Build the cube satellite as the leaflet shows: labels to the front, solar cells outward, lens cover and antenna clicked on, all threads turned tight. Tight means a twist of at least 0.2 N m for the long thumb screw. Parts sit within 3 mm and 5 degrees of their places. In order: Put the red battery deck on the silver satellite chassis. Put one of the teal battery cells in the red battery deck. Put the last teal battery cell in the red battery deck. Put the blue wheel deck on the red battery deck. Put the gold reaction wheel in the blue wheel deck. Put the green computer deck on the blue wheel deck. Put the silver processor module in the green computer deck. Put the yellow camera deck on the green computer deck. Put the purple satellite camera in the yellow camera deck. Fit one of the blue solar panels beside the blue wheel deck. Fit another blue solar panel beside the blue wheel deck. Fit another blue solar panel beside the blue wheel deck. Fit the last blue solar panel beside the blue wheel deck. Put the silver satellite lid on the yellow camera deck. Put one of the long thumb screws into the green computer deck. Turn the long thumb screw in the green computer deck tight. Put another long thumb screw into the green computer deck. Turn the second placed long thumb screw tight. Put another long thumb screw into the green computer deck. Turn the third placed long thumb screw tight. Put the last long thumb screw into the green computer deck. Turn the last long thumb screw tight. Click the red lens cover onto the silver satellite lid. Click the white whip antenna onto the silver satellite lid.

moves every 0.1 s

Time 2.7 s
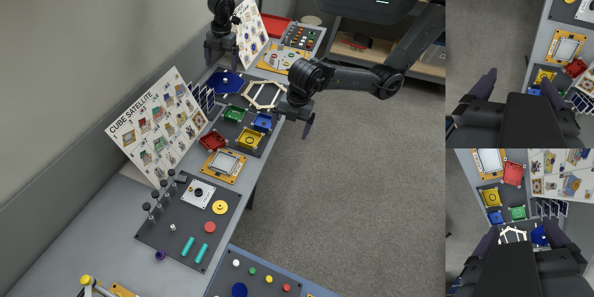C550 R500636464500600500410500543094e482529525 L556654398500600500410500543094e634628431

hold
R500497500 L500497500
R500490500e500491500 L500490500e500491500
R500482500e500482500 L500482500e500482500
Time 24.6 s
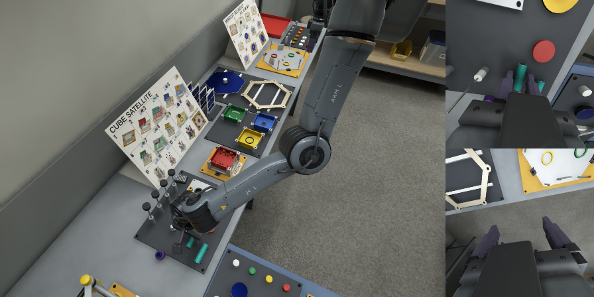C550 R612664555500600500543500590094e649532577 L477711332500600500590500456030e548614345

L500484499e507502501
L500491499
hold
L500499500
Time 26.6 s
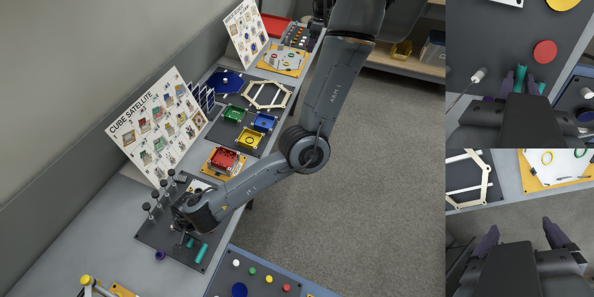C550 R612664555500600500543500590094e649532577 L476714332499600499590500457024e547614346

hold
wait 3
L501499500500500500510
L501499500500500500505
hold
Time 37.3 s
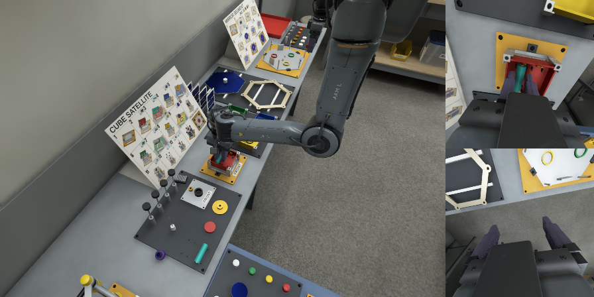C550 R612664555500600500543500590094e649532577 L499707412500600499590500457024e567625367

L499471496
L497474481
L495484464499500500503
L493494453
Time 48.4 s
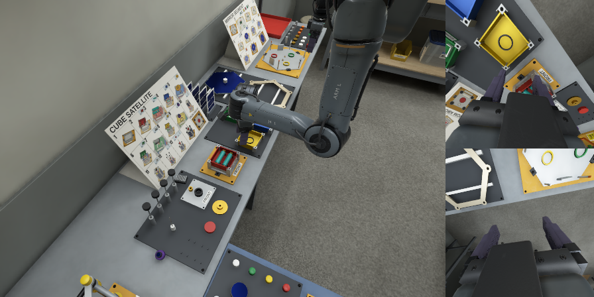C550 R612664555500600500543500590094e649532577 L522695430499600500507500400058e568625366

L522503532500543499500e476501507
L523504533500543499507e471500509
L521504531500543499500e469499511
L521504529500543499506e471499515
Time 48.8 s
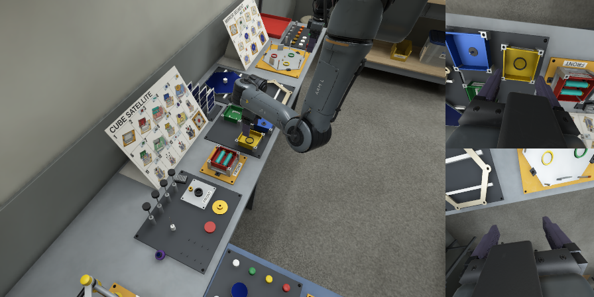C550 R612664555500600500543500590094e649532577 L532696444499600500443499418073e556624370

L522504531501543499500e472498519
L522504532501543499507e473498523
L522503531500543500500e475497528
L522503531500543500507e478495531
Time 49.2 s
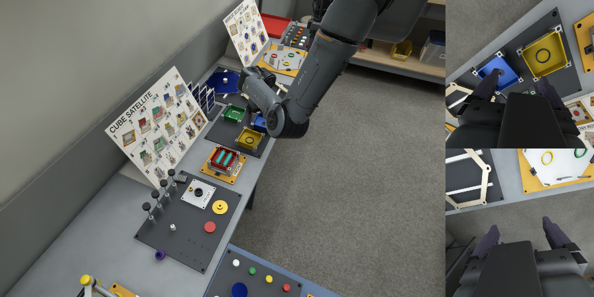C550 R612664555500600500543500590094e649532577 L542698458500600500404500472086e544623381

L522504531500543499500e480494533
L520505529500541499500e483493533
L516511523500532500500
L511515515501521500500
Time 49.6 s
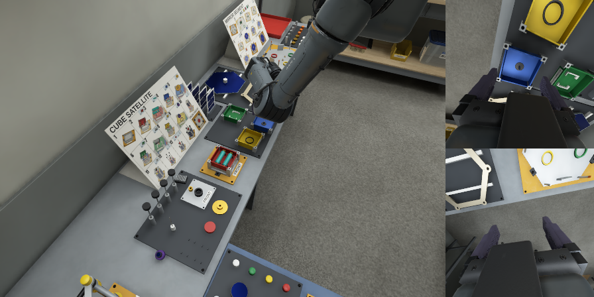C550 R612664555500600500543500590094e649532577 L550702470500600499405500531093e537620395

L505511507501511499500
hold
hold
hold
hold
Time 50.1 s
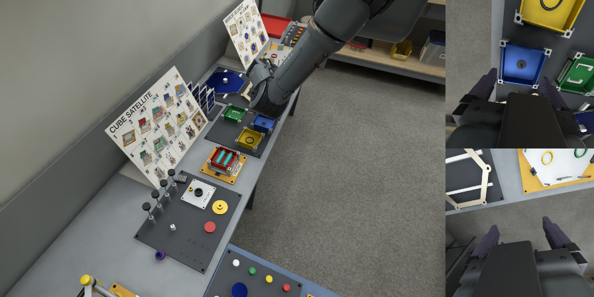C550 R612664555500600500543500590094e649532577 L552704472501600500409500540093e535619398

hold
hold
L498497499500485500500
L496495499500469500500
L495496498499460500500e523510489
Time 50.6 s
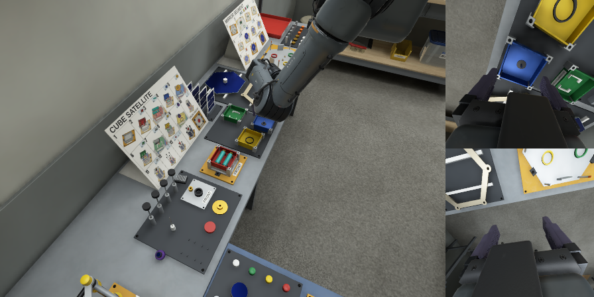C550 R612664555500600500543500590094e649532577 L550703472501600500401501510093e538621396

L493497499499455500500e527510489
L493498499500454501500e526509488
L492499499500453501500
L493500498500453500500
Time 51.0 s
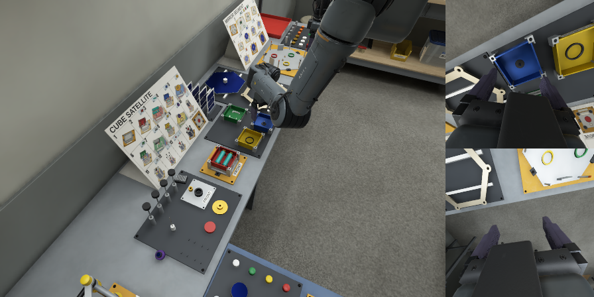C550 R612664555500600500543500590094e649532577 L547702471501600500419501442093e550625391

L493500499500455501500
L494502499499462501500
L495503499500471500500
L498503499500485500500
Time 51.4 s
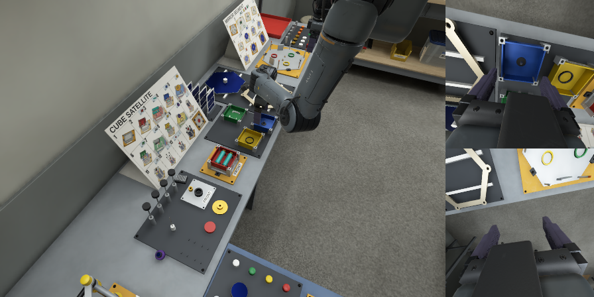C550 R612664555500600500543500590094e649532577 L545703471501600500459500409093e556626388

L499501500500496501500
hold
hold
L500500499
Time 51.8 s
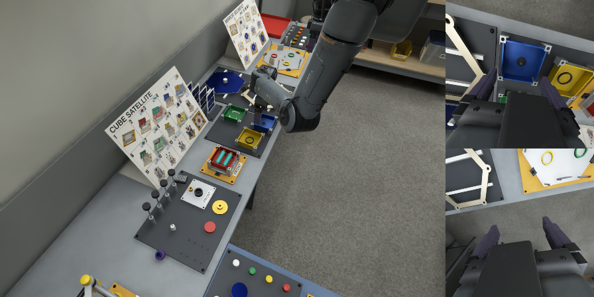C550 R612664555500600500543500590094e649532577 L545703471500600500460500408093e556626388

hold
hold
hold
L502498500500513500500
L503497499500526500500
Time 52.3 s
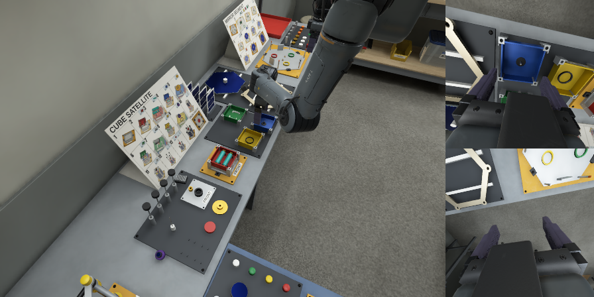C550 R613664555500600500543500590094e649532577 L545703470500600500453500412093e555626388

L503497499500536500500
L505499498500544499500e485497504
L505501498500547499500e481495505
L505502498500547500500e476493506
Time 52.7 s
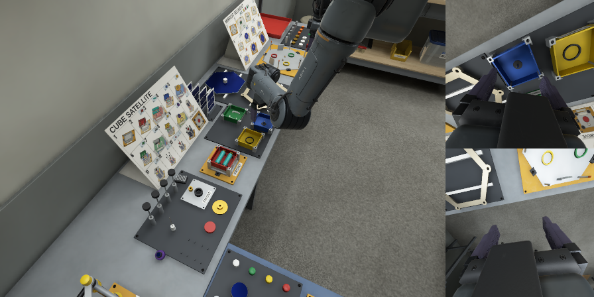C550 R613664555500600500543500590094e649532577 L547702470500600500409500458093e548624390

L504503498500547500500e473492508
L505504498500545499500e474491509
L505504498500540499500e477491508
L504504498500532500500e482492507
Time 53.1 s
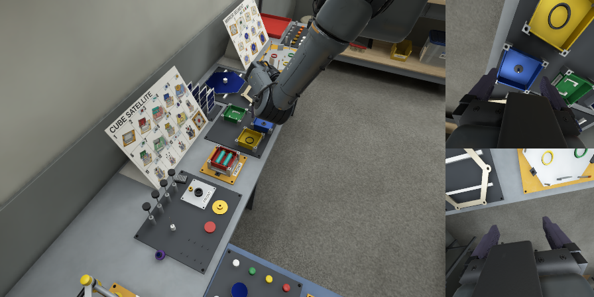C550 R612664555500600500543500590094e649532577 L549704469500600500403500525093e536620393

L502502499500518500500e491496504
hold
hold
hold
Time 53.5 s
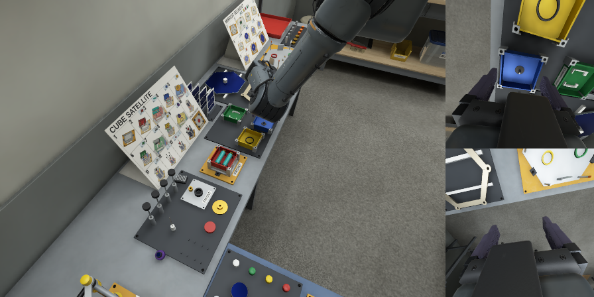C550 R612664555500600500543500590094e649532577 L550704469500600500408500540093e534619394

hold
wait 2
L500509499
L500517499
L499519499
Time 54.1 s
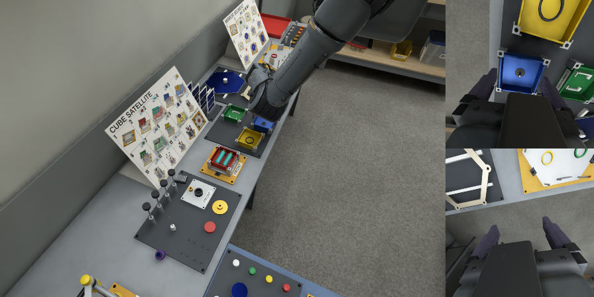C550 R612664555500600500543500590094e649532577 L550708468500600500408500540093e534619395

L499517501500500500500
L500511501
hold
hold
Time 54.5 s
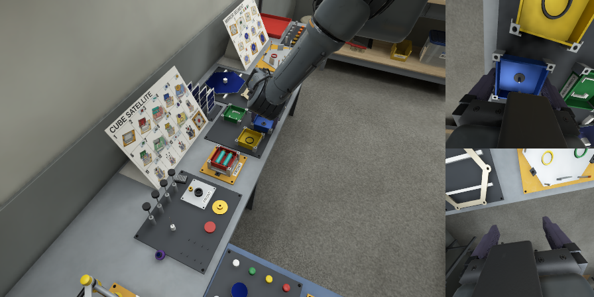C550 R612664555500600500543500590094e649532577 L550713469500600500408500540093e533619396

L500500499500500500460
L500500500500500500460
L500500500500500500460
hold
hold
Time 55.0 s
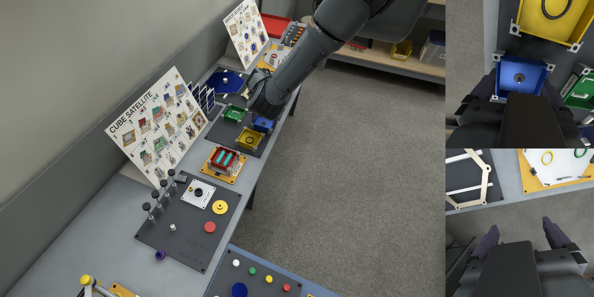C550 R612664555500600500543500590094e649532577 L550713468500600500408500540088e533619396

L500500500500500500490
L500500500500500500490
L500500500500500500490
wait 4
L501485500
L500470499500498500500
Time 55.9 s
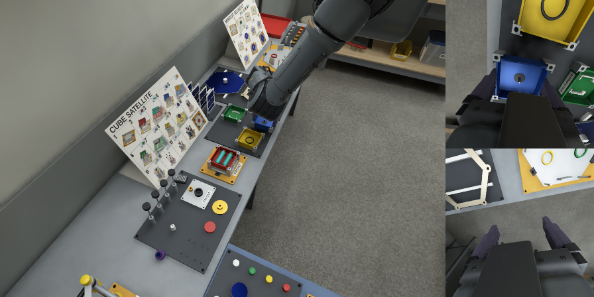C550 R613664555500600500543500590094e649532577 L550709468500600500408500539087e533619395

L492466491500486500500
L485470482500473500500e517509477
L480482475499464500500e521509473
L477494472499458500500e519506472
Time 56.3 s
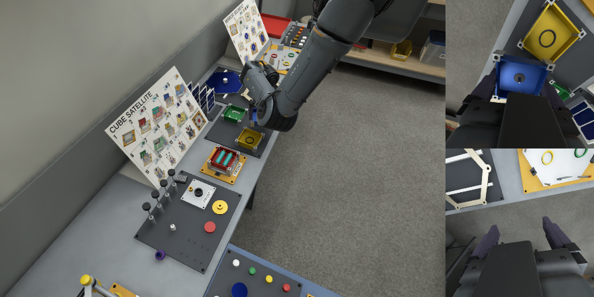C550 R613664555500600500543500590094e649532577 L543698460501600500400501496087e539622386

L477499472499456500500e518504471
L477500471500457500500e519503473
L478499472500457501500e520503475
L477499472499457501500e522502479
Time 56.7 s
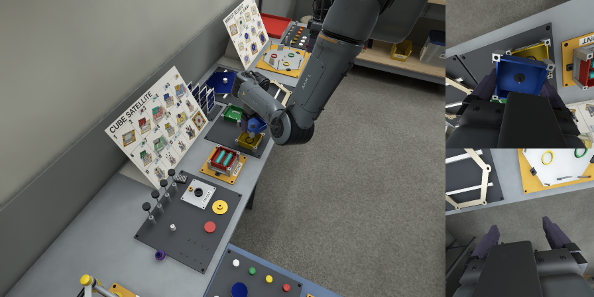C550 R612664555500600500543500590094e649532577 L533698448500600500425500434087e547623373

L478499472499458500500e523501482
L478499472500457500500e523501485
L477499472500457501500e524502488
L478500472499458500500e525502493
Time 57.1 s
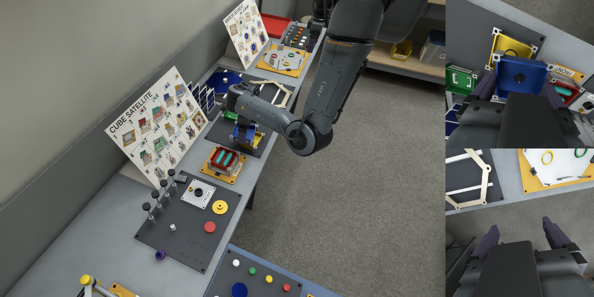C550 R612664555500600500543500590094e649532577 L523698435500600500482500402087e558624367

L478500473500457500500e524501497
L478499473500457501500e523501499
L477499472499457501500e522501504
L477499472499458500500
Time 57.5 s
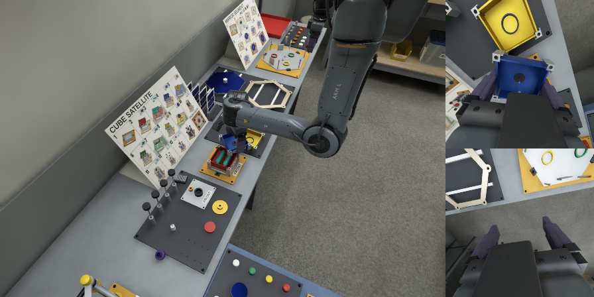C550 R613664555500600500543500590094e649532577 L513698422501600500547500412087e569625367

L478500473500458500500
L479500474500459500500
L482502478499467501500
L487504485499476501500
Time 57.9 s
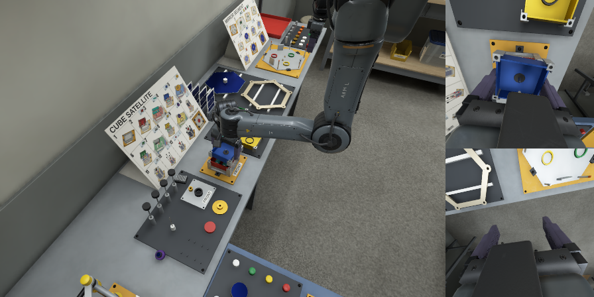C550 R612664555500600500543500590094e649532577 L504699412500600500587500451087e574625371

L493503492500487500500
L498501498
hold
hold
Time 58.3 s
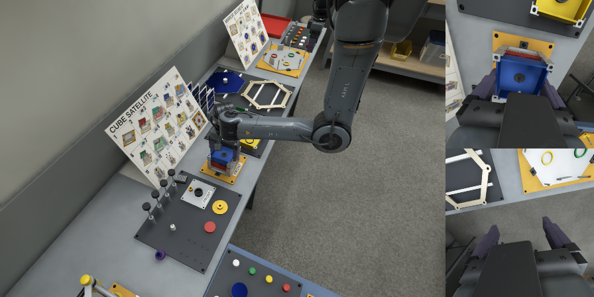C550 R612664555500600500543500590094e649532577 L503699411501600500590500457087e574625371

hold
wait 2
L500502501500500501500
L500505501
L500506499
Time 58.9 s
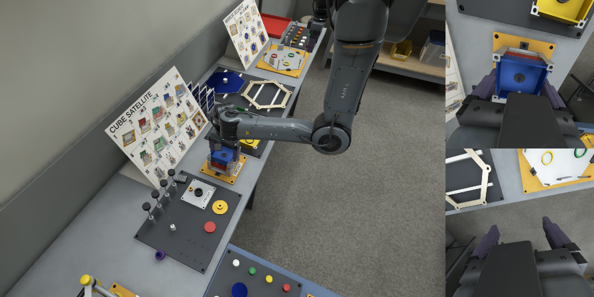C550 R612664555500600500543500590094e649532577 L503701411500600500590500457087e573625369

L499505500
L500503500
hold
hold
hold
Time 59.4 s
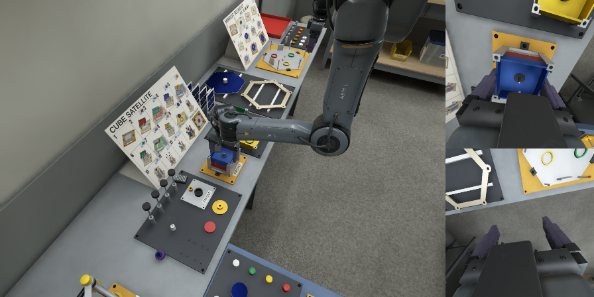C550 R612664555500600500543500590094e649532577 L503702411500600500590500457087e573625368

hold
L501502500
hold
hold
L501503500500500500510
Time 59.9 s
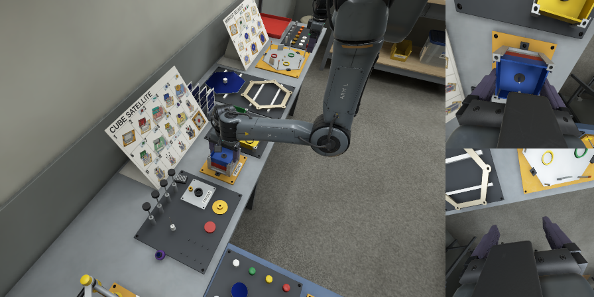C550 R612664555500600500543500590094e649532577 L503702411500600500590500457087e573625368

hold
hold
hold
hold
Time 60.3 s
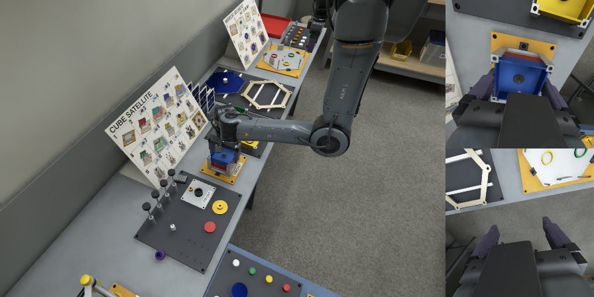C550 R613664555500600500543500590094e649532577 L503703411500600500590500457094e572625367

hold
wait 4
L499499500
L499498500
hold
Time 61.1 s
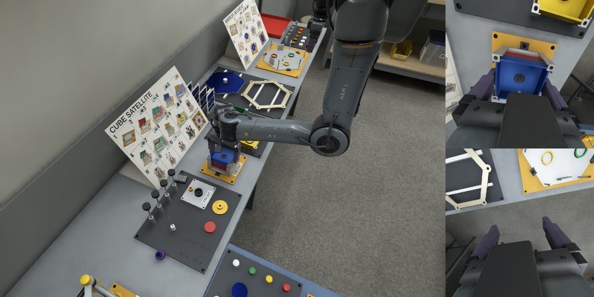C550 R612664555500600500543500590094e649532577 L503702411500600500590500457094e572625368

hold
hold
L500484501
L498469499500500500491
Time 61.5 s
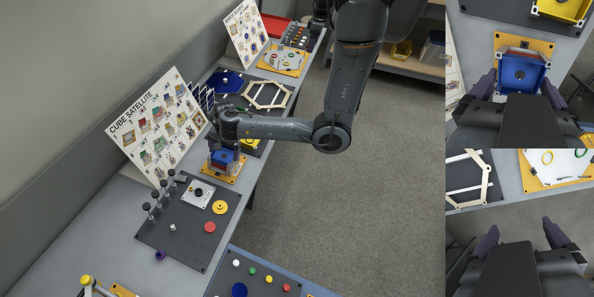C550 R612664555500600500543500590094e649532577 L503697411500600500590501457094e574625370

L493467489
L487472475499500500477
L482486463
L479501457500500500470
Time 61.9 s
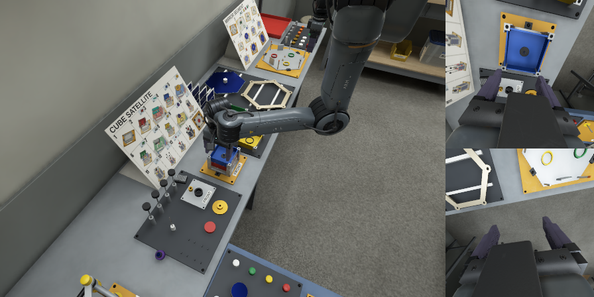C550 R612664555500600500543500590094e649532577 L496688399500600500590501457067e577626388

L480512454
L486517455499500500490
L499519455e499498464
L511520455500500500492e511495464
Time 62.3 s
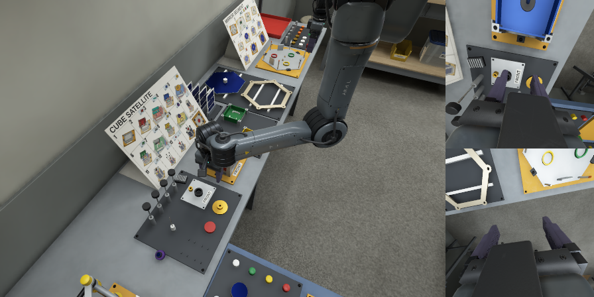C550 R612664555500600500543500590094e649532577 L492696379500600500590500457043e571626377

L517521456
L516521457
L512521468
L508520481
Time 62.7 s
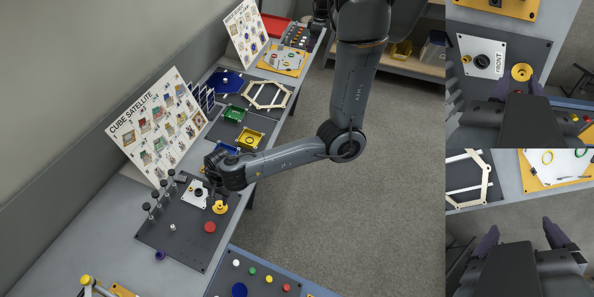C550 R613664555500600500543500590094e649532577 L498706363500600500590500457042e576623361

L503512492
L501503498500500500497
hold
L500500500500500500497
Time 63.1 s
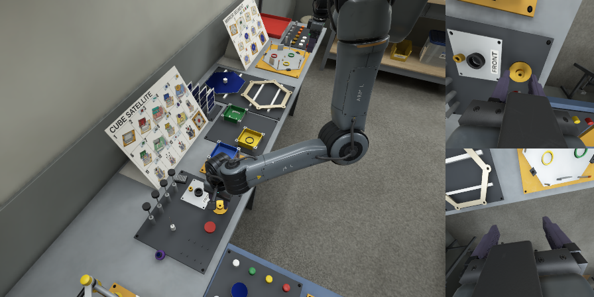C550 R612664555500600500543500590094e649532577 L499708361500600500590500457042e577622358

L500500500500500500497
L500500500
hold
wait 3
L500505499
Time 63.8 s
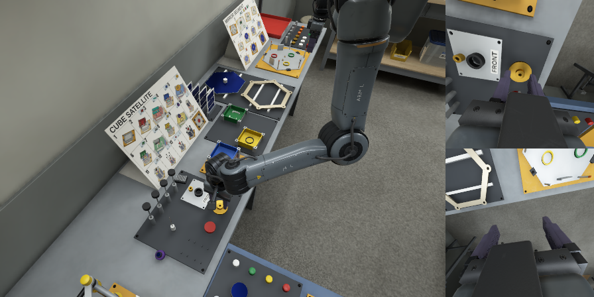C550 R612664555500600500543500590094e649532577 L499708361500600500590500457039e577622358

L500511499
L501513499
L500511500
L500506500499500500500
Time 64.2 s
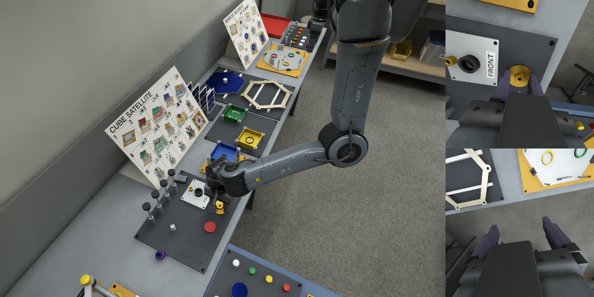C550 R612664555500600500543500590094e649532577 L499713361500600500590500457039e575621356

hold
hold
L500500500500500500461
hold
hold
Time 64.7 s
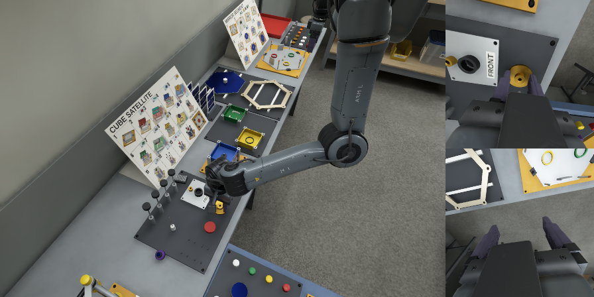C550 R612664555500600500543500590094e649532577 L499713361500600499590500457037e575621356

hold
hold
hold
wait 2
L500486505500498500500
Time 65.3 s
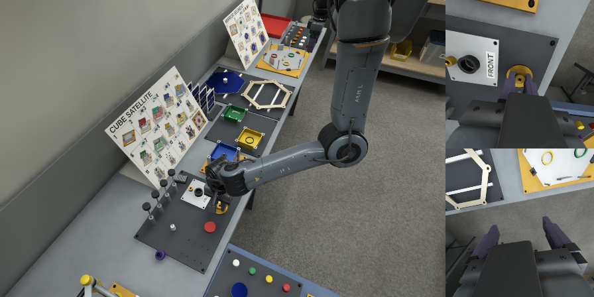C550 R612664555500600500543500590094e649532577 L499713361500600499590500457021e575621356

L501471512500496500500
L502468525500493500500e511509533
L502471537500489500500e511510544
L502473545500487500500e510508546
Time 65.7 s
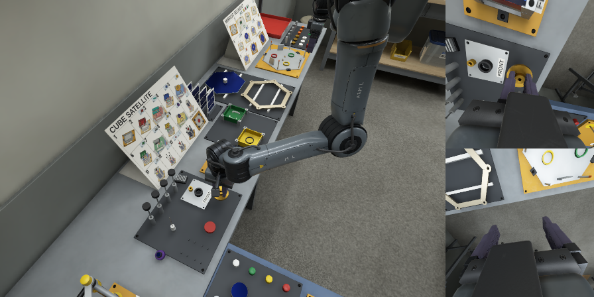C550 R612664555500600500543500590094e649532577 L500700371500600500594500467021e580624369

L502475546499486500500e509505541
L503481546499486500500
L503487548500485500500
L503494549500485500500
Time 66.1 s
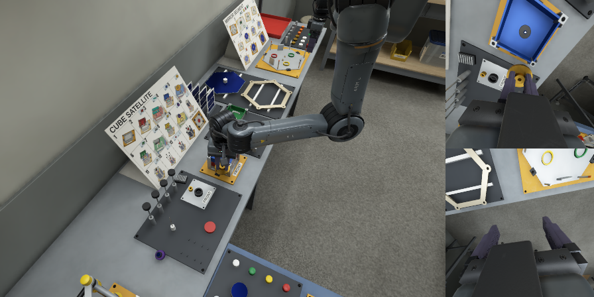C550 R613664555500600500543500590094e649532577 L501692392500600498599500489021e584625382

L503499548500486500500
L503503539500488500500
L502506527500492500500
L501505514500496500500
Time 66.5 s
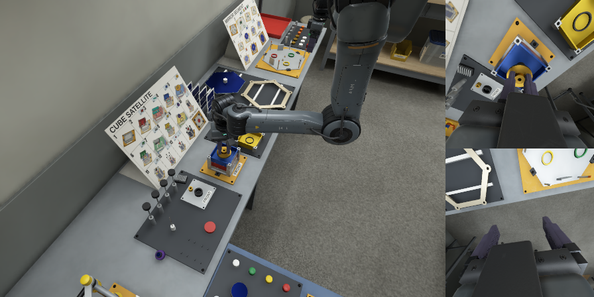C550 R612664555500600500543500590094e649532577 L503693410500600498600500507021e582625378

hold
hold
hold
hold
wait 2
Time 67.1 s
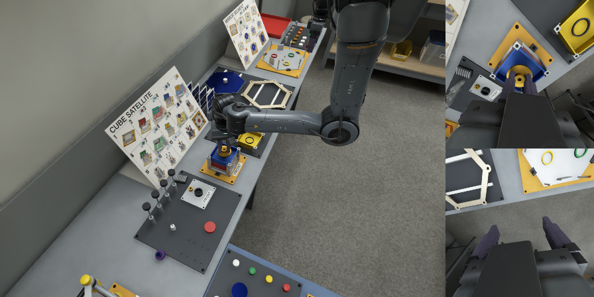C550 R612664555500600500543500590094e649532577 L503693411500600498600500508021e581625377

L499505500501500500500
L499511500
L500512500
L500509499
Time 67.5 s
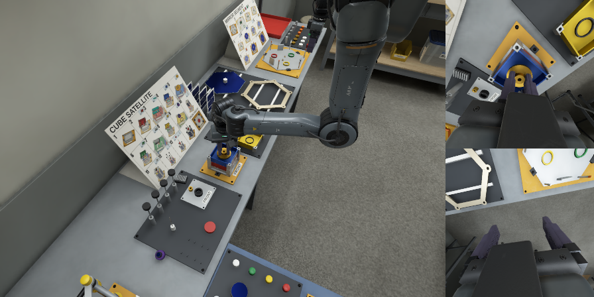C550 R612664555500600500543500590094e649532577 L503697411500600498600500508021e580625375

L500507500
L500506500
hold
L500502500
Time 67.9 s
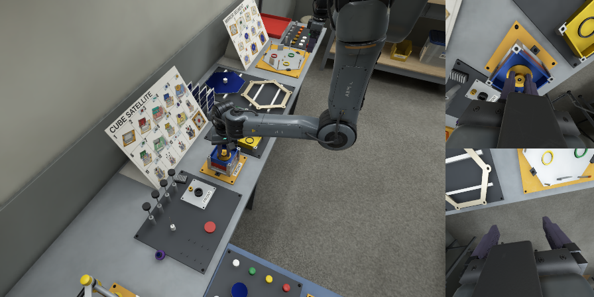C550 R612664555500600500543500590094e649532577 L503699411500600499600500508021e579625373

hold
hold
L500502500500500500510
L500502500500500500509
hold
